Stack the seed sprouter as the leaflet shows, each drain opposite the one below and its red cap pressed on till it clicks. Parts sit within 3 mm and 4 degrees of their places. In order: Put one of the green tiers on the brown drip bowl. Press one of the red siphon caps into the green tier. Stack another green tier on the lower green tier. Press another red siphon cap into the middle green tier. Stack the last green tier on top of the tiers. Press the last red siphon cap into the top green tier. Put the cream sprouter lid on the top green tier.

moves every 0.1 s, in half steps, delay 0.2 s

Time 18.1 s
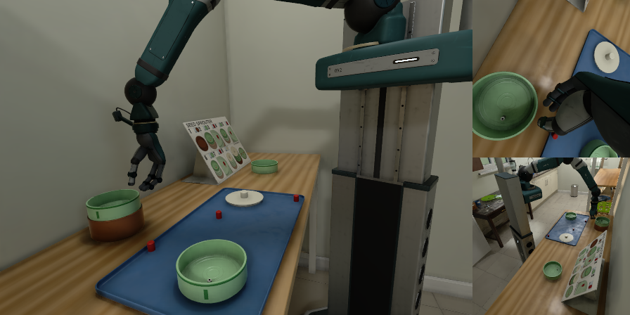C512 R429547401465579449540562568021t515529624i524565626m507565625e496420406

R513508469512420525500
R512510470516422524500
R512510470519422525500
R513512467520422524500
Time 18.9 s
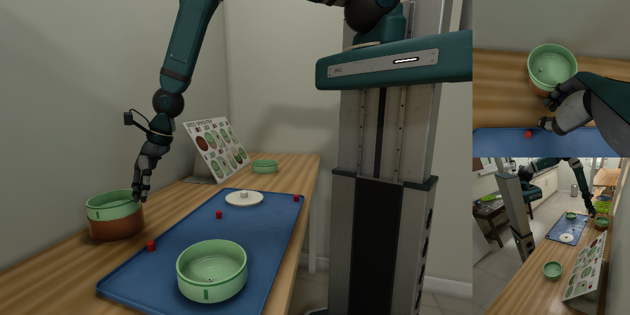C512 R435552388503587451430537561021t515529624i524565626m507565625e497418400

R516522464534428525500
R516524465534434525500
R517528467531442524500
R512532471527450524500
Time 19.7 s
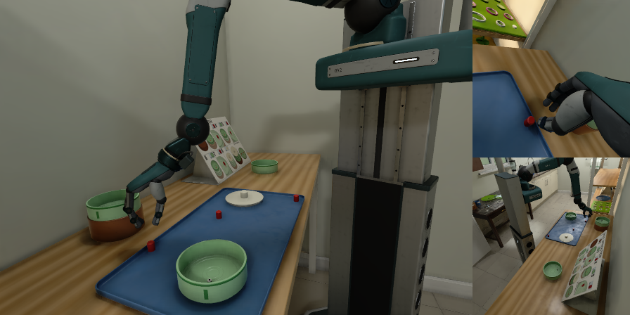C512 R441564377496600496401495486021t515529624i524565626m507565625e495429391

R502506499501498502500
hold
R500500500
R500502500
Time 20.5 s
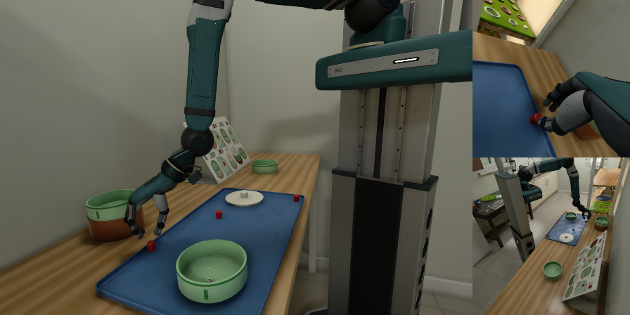C512 R441569376493600499402493481021t515529624i524565626m507565625e494434390

R500522500
R502514499t500505500i500493500m500495500
R500506500t500505500i500493500m500494500
Rt500499500i500493500m500499500
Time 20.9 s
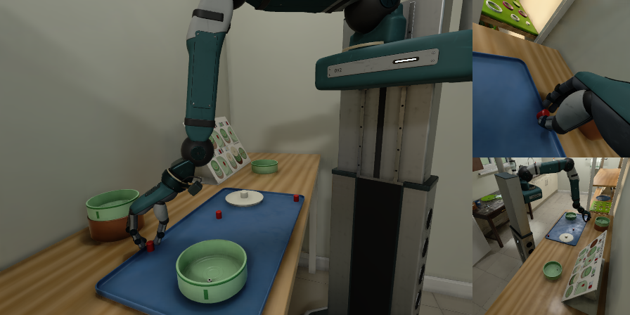C512 R441574376493600499402493481013t515533625i524560626m507561626e494439390

Rt500506498i499497498m500498498
Rt501513496i499495497m499496497
R503502501t502518494i498494497m499493497
R502488499i498493497
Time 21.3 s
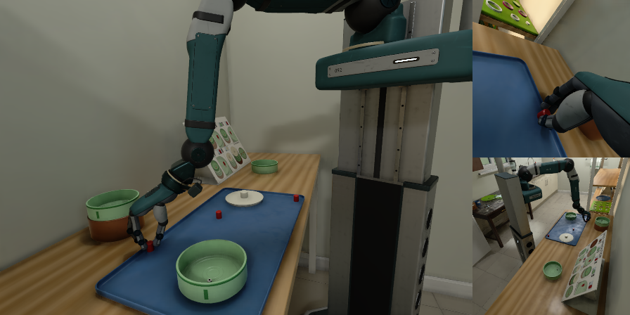C512 R441574376493600499402493481010t515533625i524557626m507559625e494439390

R498470501i498492497
R493448505
R485432510499502498500
R463420521499506498500
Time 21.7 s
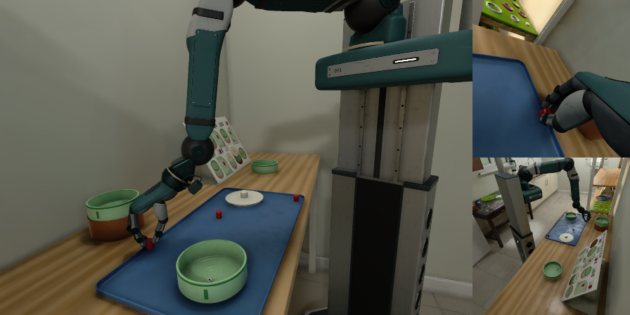C512 R441570376493600499402493481008t515535624i524557626m506559625e494433390

R442416534500508500500
R424426547500510500500
R412444554500512500500
R408462556500512500500
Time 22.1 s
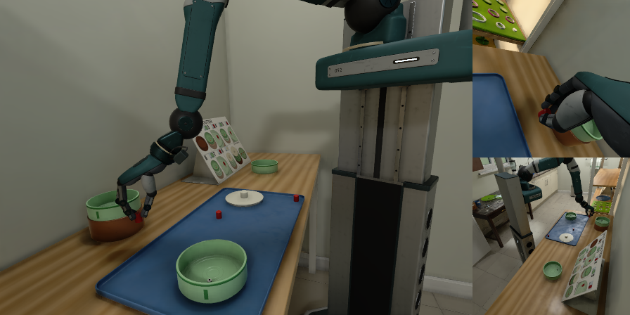C512 R431553382493600499401493486008t515535624i524557626m506559625e497421396

R416482553500510500500
R430502545500508500500
R448518536500506500500
R471528520
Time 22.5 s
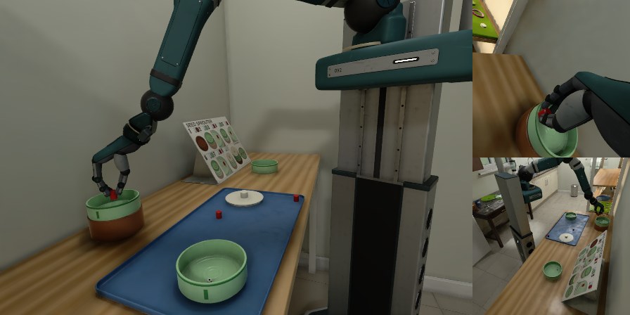C512 R413547393494600500400494494008t515535624i524557626m506559625e495425402

R490530508
R499520503
hold
hold
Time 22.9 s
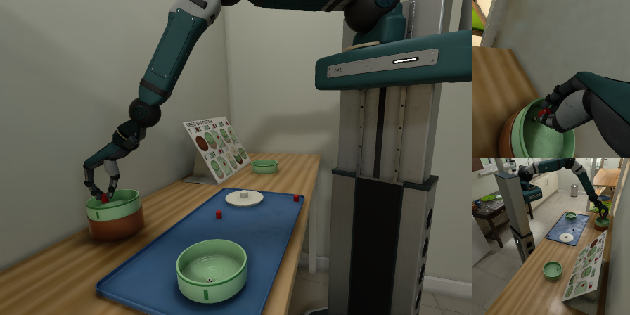C512 R407552397494600500400494496008t515535624i524557626m506559625e493432403

hold
R500502500t502522491i497487495m500489495
R498506501t503528487i497484493m500486493
R496510501
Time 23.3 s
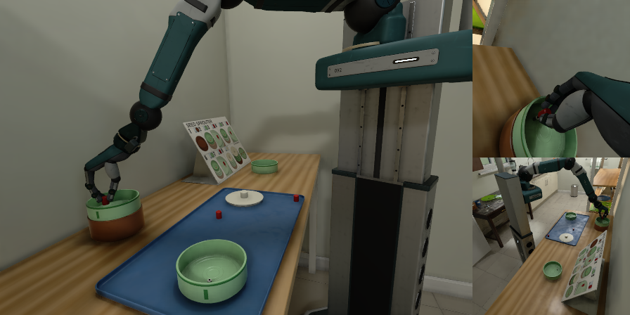C512 R407553397494600500400494496008t515536624i524557626m506559625e493432403

R498510501m499485493
R500510500t504528488
R500510500
R500510500
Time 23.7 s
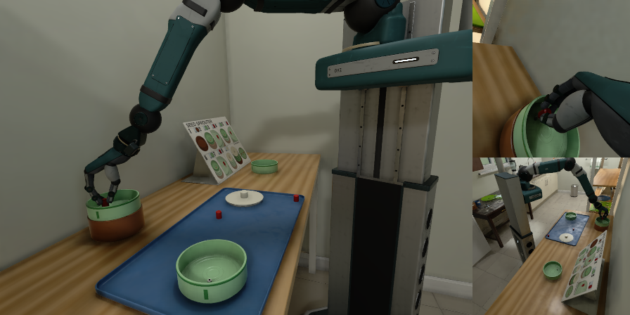C512 R407555397494600500400494496006t514536624i525556625m507559625e493435403

R500510500
R500510500
R500510500
R500512500
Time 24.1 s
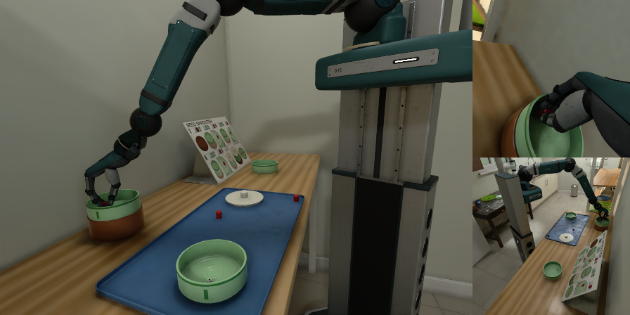C512 R407557397494600500400494496006t514537624i525556625m506559625e493437403

R500516500
R503520501500500500500t506527488m499484492
R500516500
R503510501
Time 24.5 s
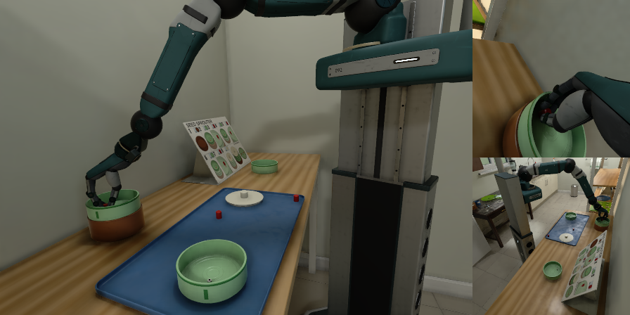C512 R407560397494600500400494496006t514536624i525555625m507559625e492439403

R501514502
R500518500
R502522499
R500500500
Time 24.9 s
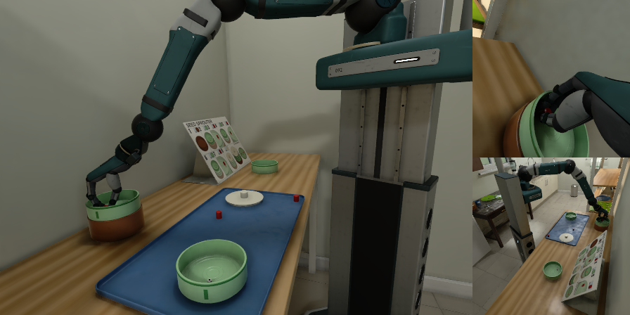C512 R407560397493600500400493497006t515536624i525555625m507559625e492440403

Rt504529487m498486493
hold
hold
hold
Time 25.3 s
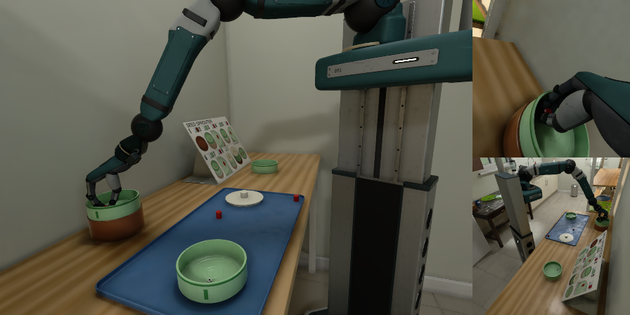C512 R407560397493600500400493496006t515536624i525555625m506559625e492439403

hold
R500500500t502515495i498493498m500493497
R500498500t500501500i500500501m500500501
Rt500498500i500502500m500502500
Rt500496499i500504499m500504499
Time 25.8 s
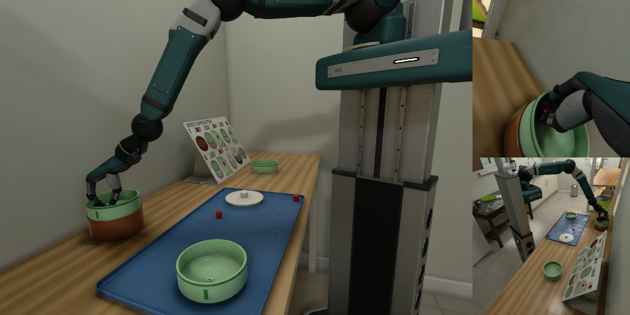C512 R407560397493600500400493496008t514535624i525556626m506560625e492439403

Rt500497499i500504499m500504499
hold
R500496500i500503500m500499500
R500478500t501499501m500499501
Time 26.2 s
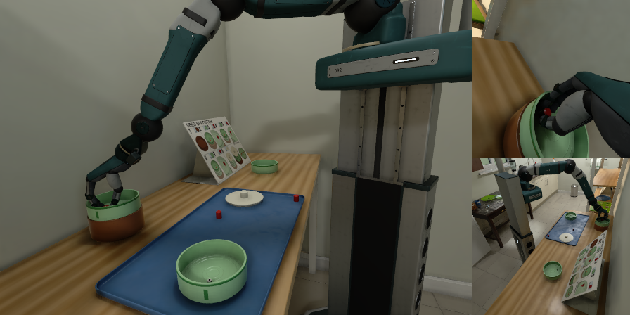C512 R407560397493600500400493497016t514532623i525560625m506564625e492439403

R504460499499500498500t501498501i499503501m500500501
R517450483500498494500
R535452464501494487500m500501500
R556468441502488478500
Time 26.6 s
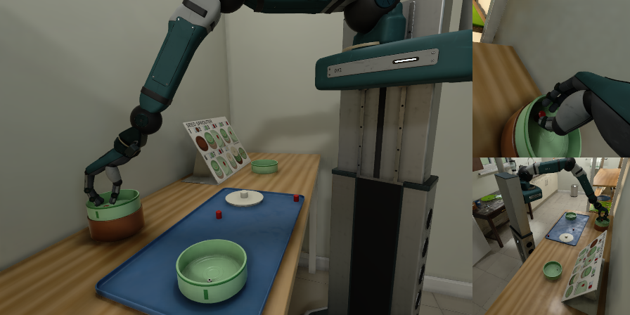C512 R409553396495600500400495496019t515530624i525564626m506564626e493431403

R574486421503484469500i499500500
R581498412504482466500
R585504410506480465500
R585510410506480467500
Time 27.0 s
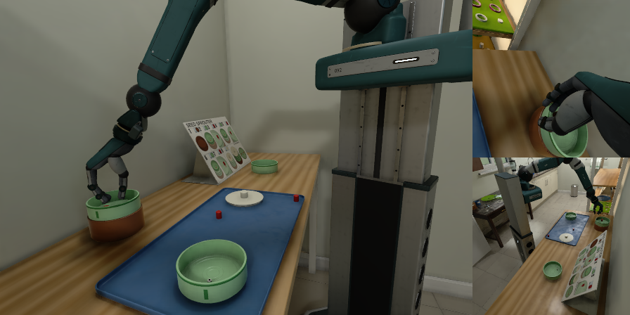C512 R424548381515599502402515486019t515530624i524564626m506564625e496422395

R587516409506480467500
R589520409509478468500
R587524411510478470500
R583526417510478472500
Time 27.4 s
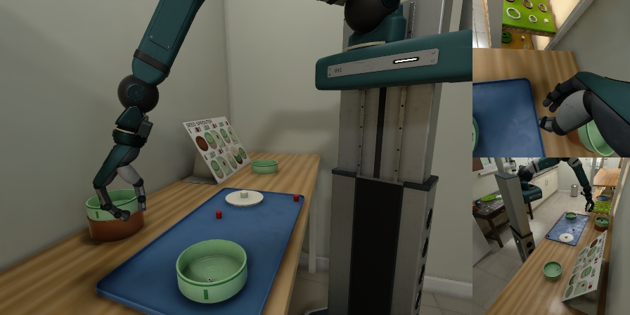C512 R443551362536593512412538472019t515530624i524564626m506564625e499421383

R575526425509480475500
R564526438509484479500
R552528451507486484500
R537528468504490490500
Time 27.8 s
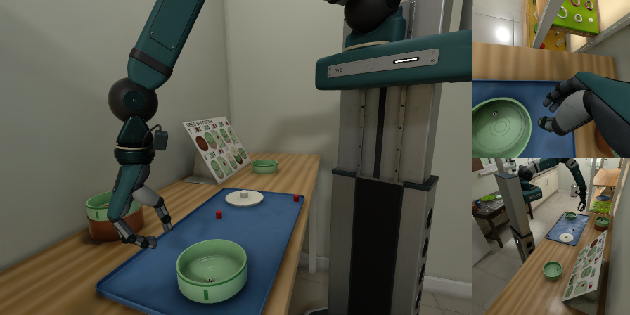C512 R460556347549584524425555463019t515530624i524564626m506564625e502426371

R522524480504494494500
R510514492
R503504497
R500500500500500500500
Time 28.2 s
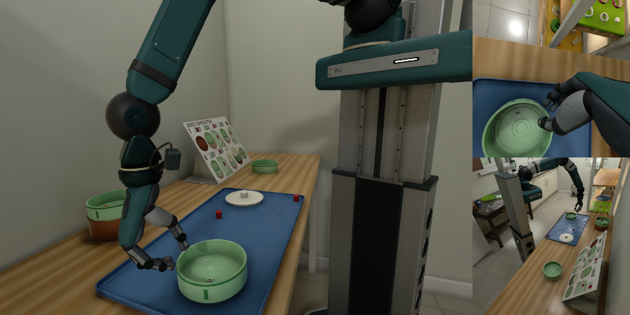C512 R465561342553580529430560461019t515530624i524564626m506564625e503431367

R500500500
R500502500
R500512500
R500524500
R500534500
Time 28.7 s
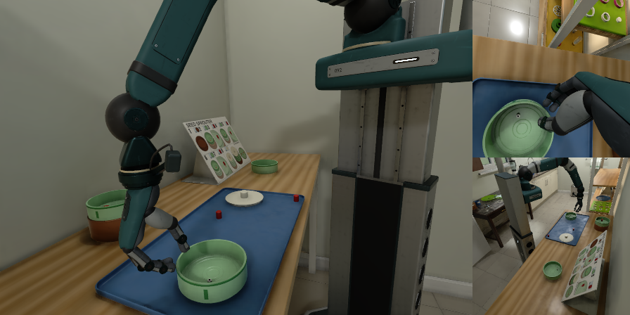C512 R465561342553580529430560461019t515530624i524564626m506564625e503432366

R500540500
R500536500
R500530500t500505500i500494500m500495500
R500522500
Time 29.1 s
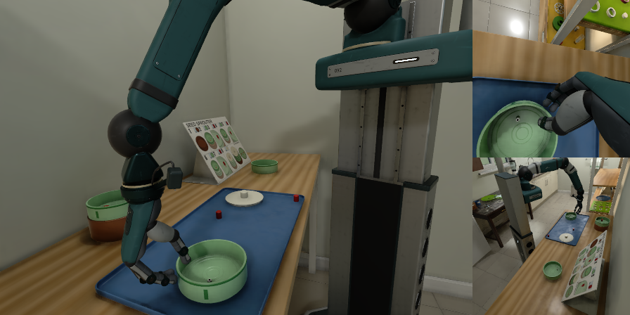C512 R465569342553580529430560461019t515530624i524564626m506564625e502439366

R500514500i500493500m500495500
Rt500504500i500493500m500494500
Rt500504500m500495500
R500500500t500499500i500499499m500494500
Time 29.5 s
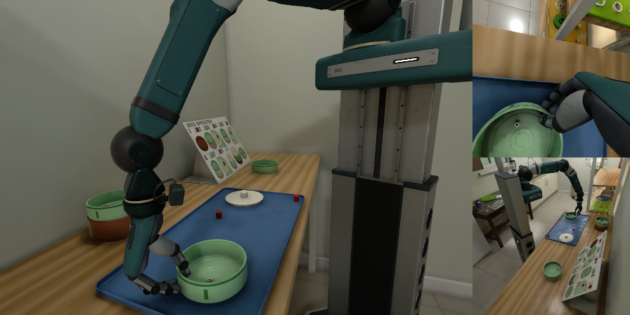C512 R465573342553580529430560461009t515534624i524558626m506559626e502442366

Rt500503499i499496499m500498499
R500498500t501508497i499495498m500497497
R500486500m500499498
R497470503500502500500i499495498m500498499
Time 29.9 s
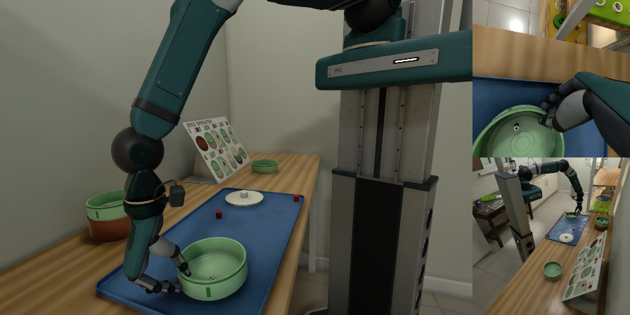C512 R465573342552580529430560461007t515533625i524554626m506555626e502442366

R487456516500514500500t500505499
R472446533501530497500m500497499
R458446556501550497500
R447452573501564497500
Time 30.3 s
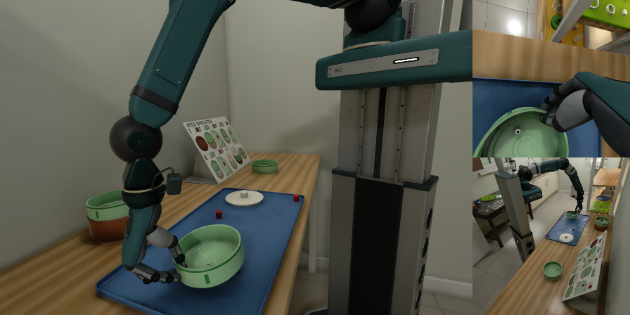C512 R464566344554580525427560466002t515537624i524553625m506555625e501435369

R447462583503570497500
R452468586502572495500
R460474583503572497500
R464476583501572497500
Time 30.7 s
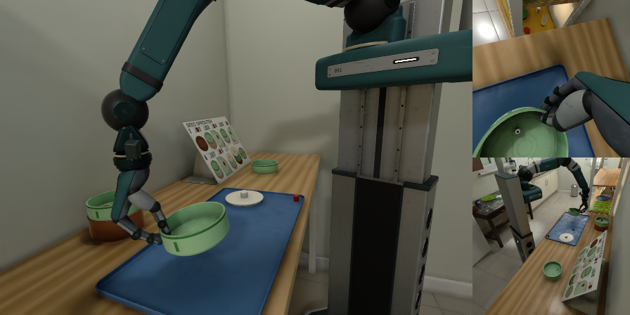C512 R453556359562579497421562504002t515537624i524553625m507555625e497429382

R472478582501572497500
R475480579503572497500
R480482575503572497500
R485484571503572497500
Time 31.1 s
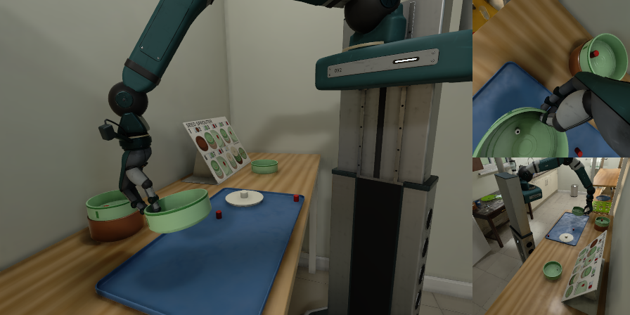C512 R445551376553578466437562546002t515537624i524553625m507555625e496425394

R488484567503572497500
R491484564503572497500
R492486557503572497500
R492486550506572498500
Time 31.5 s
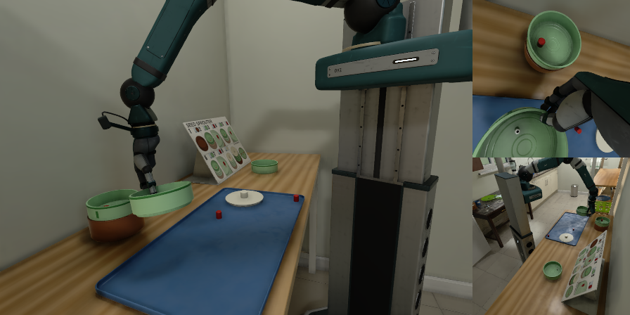C512 R441548391529578445472562573002t515537624i524553625m507555625e496421403

R492486544505572496500
R488486541505572496500
R485488534505572496500
R483488528507572497500
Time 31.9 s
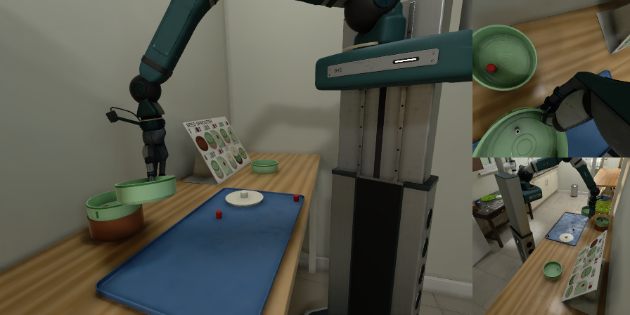C512 R438545401499580440516559579002t515537624i524553625m507555625e497419408

R481490523507572497500
R477492518507572495500
R473496513507568495500
R470498510507560497500
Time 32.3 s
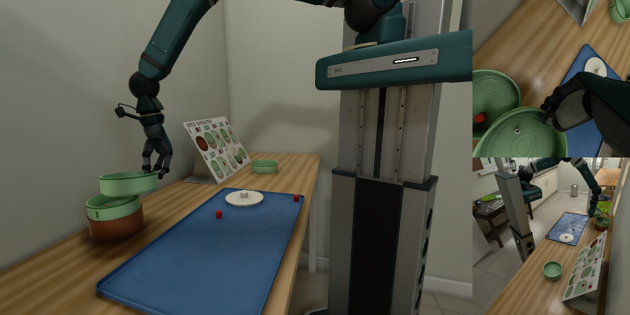C512 R433543408471583453557554562002t515537624i524553625m507555625e496420410

R470502506507552497500
R474506504506542498500
R481512501504530499500
R487514501503520501500
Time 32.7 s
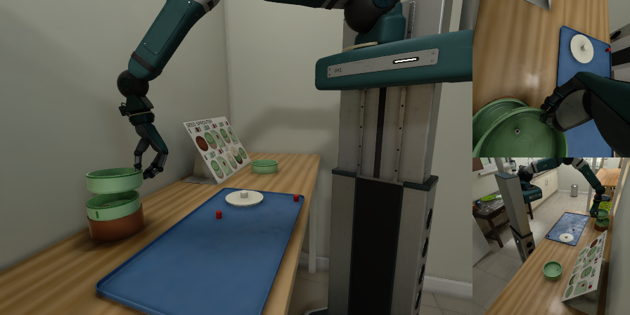C512 R427543411457587474580550534002t515537624i524553625m507555625e494426409

R494508500501512502500
R498502501
hold
hold
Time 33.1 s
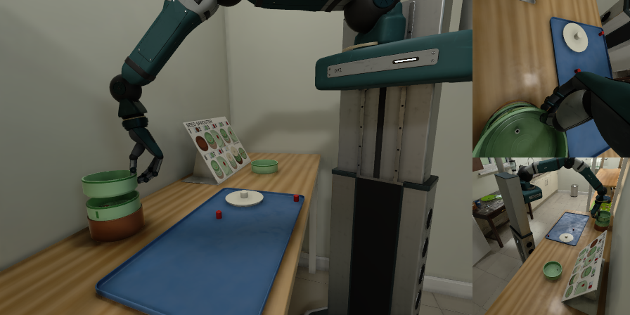C512 R424545411455587481584549524002t515537624i524553625m507555625e494429408

R499508503499502498500
R499518503500506496500
R499524503
R498524501
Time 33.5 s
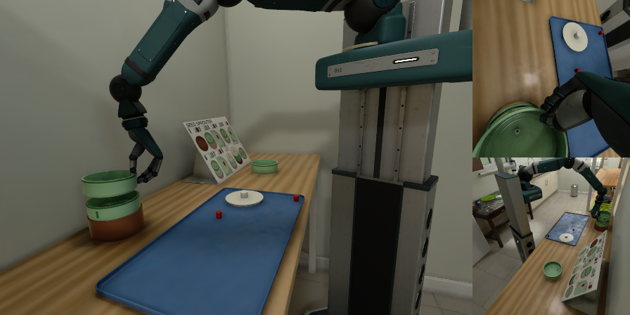C512 R424546411455588482585548523002t515537624i524553625m507555625e493432408

R500520500
R500514500
hold
R501502502500502500500t502505499m500499500
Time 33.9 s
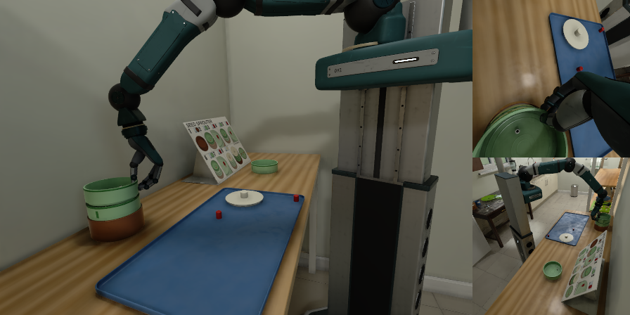C512 R424551411456588483585547522002t515537624i524553625m507555625e493436408

hold
R500502500500500500500
Rt501504499
Rt500501500i500499500
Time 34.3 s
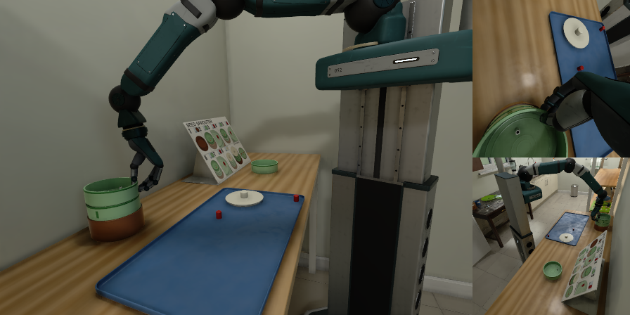C512 R424552411456588483586547522001t515537624i523552625m507555625e493436408

Rt500499500i500501500m500501500
Rt500497500i500504500m500504500
Rt500496499i500506500m500506500
Rt500494500i500510500m500507500
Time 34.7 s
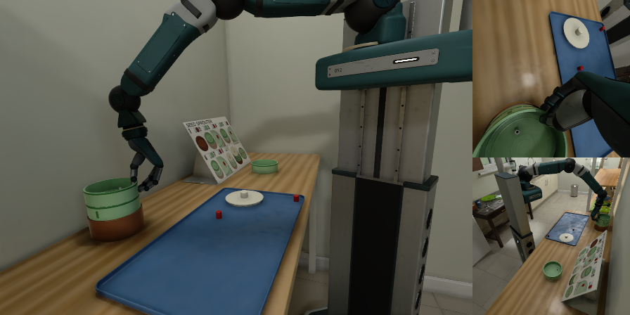C512 R424552411456588483586547522004t515535624i524553625m507555625e492437408

Rt500496500
Rt500499500i500505500
hold
Rt500501500
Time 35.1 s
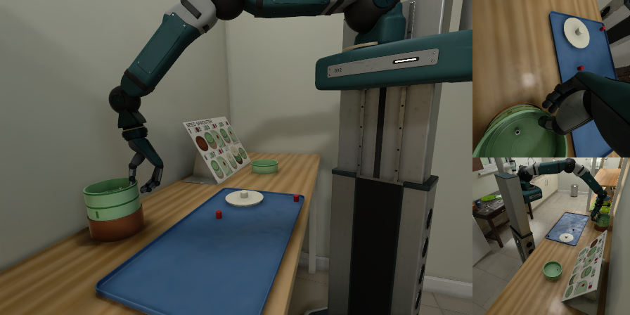C512 R424552411456588483586547522017t515530624i524562625m507562625e493437408

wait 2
R500480500
R503458501500498500500t500498500i500502500m500502500
R510442503499488503500
R519442503497476508500
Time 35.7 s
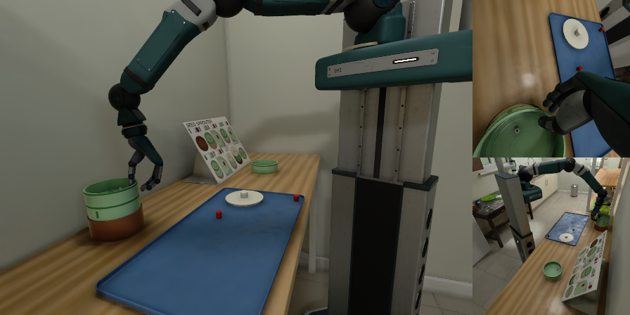C512 R424547412456588483585547522017t515531624i524563625m507563625e493433408

R536460505494452517500
R552486505494428524500
R559500507499418524500
R557506508503418525500
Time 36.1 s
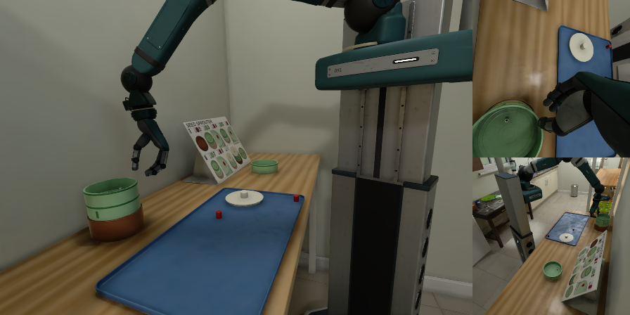C512 R431539412455582464567558547021t515529624i524565625m507564625e498415410

R556510506509418527500
R558514505513418527500
R556516506519418525500
R553516503522420523500
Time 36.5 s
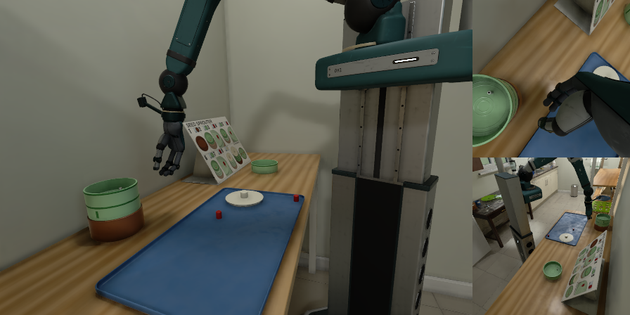C512 R444541412469577444515562577021t515529624i524565625m507564625e502406414

R554518500526422522500
R554520500530422522500
R554524500535422523500
R555528497537424522500
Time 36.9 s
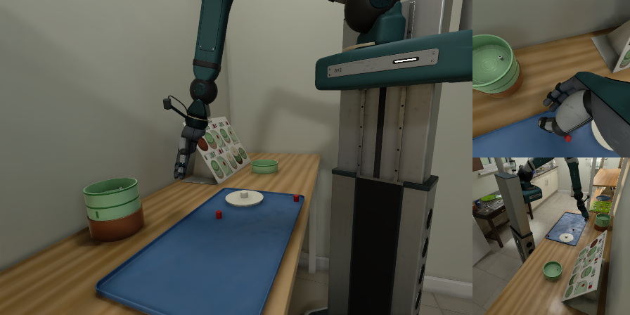C512 R457545413489584447457544579021t515529624i524565625m507564625e503405416

R553532494540426520500
R551534493542428520500
R549538493543434517500
R547544494541440516500
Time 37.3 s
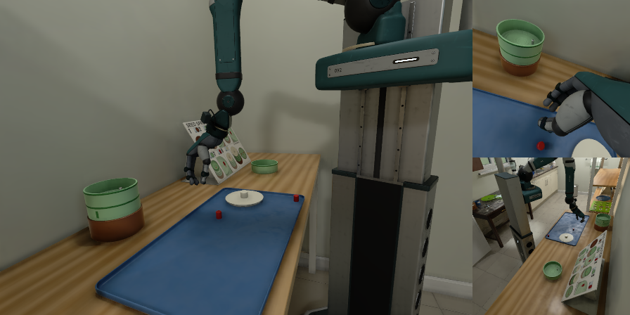C512 R469552413499596471415514550021t515529624i524565625m507564625e501411416

R539548495536452514500
R531550496528464510500
R520546496518478508500
R509536496510488503500
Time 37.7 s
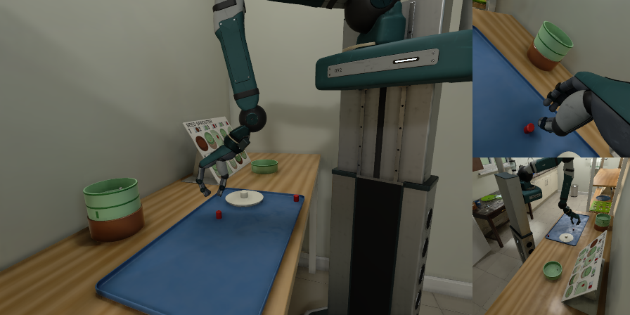C512 R477562413495600497401496516021t515529624i524565625m507564625e496424415

R504520499
hold
hold
hold
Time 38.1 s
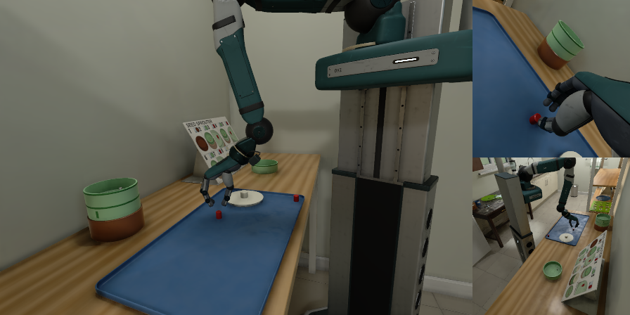C512 R478567413494600501401494511021t515529624i524565625m507564625e494430415

R499512498
R499524498
R499528498501500502500
R500526500t500505500i500496500m500496500
R500520500500500500500
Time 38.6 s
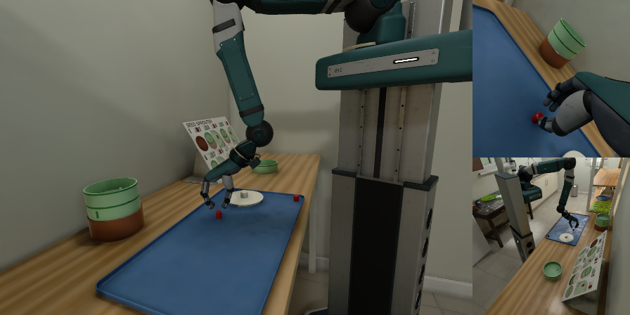C512 R478571413494600501401494511021t515529624i524565625m507564625e493434415

R500514500i500496500m500496500
Rt500504500i500496500m500495500
R500502500t500499500i500496500m499500500
Rt501502500i500499500m500499500
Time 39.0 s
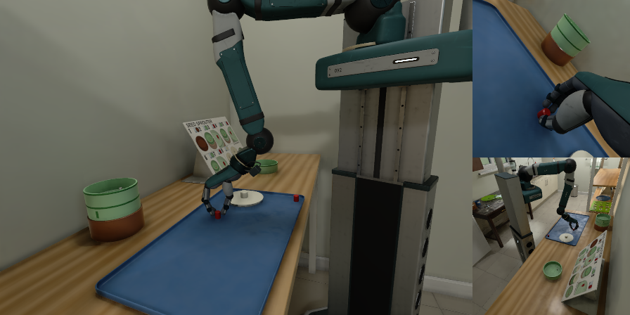C512 R478575413494600501401494511013t515533624i524561625m507561625e493438415

Rt501508498i499498499m500497499
R500498500t501509497m500497498
R500486500t501507498
R498468501t501507497i500496498m500497498
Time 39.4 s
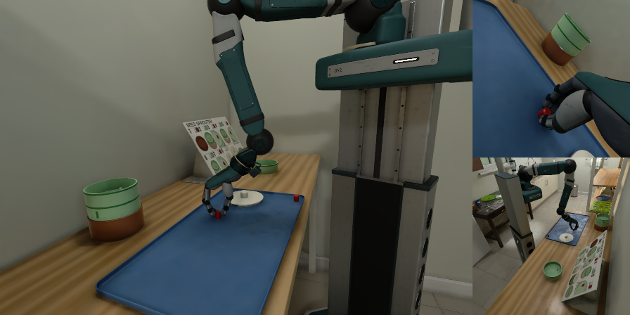C512 R478575413494600501401494511011t515534624i524560625m507559625e493437415

R491448499t501508497i499495498m500496498
R480430499m500496499
R455418501500498500500t500508498
R429414500
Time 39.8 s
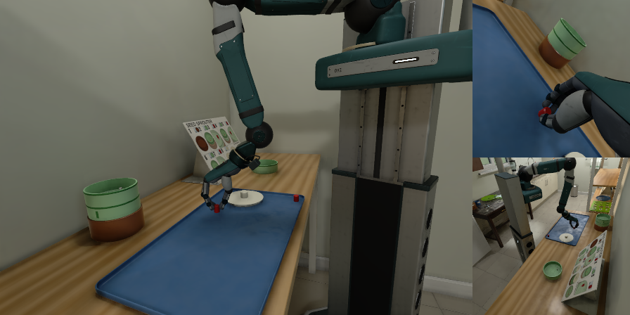C512 R477566413493600501401493511010t515535623i524560625m507559624e495426415

R408420500500498500500
R394430499500498500500
R386444500
R382454500500498500500
